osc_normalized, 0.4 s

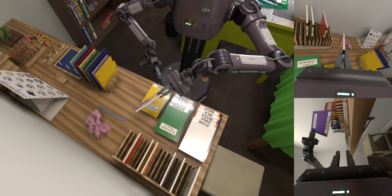R 368 -129 26, 76 65 9, 7 5 -100, 20. L 611 -25 276, 60 -63 -50, -44 -77 46, 6. Base. Camera 929 99 950, -37 -23 -90, -40 92 -8

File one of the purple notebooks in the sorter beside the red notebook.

[-0.030, -0.020, -0.097, -0.064, 0.095, -0.049, 0.64, 0.079, -0.049, 0.016, 0.192, -0.282, 0.276, 0.99, 0.000, 0.000, 0.000]
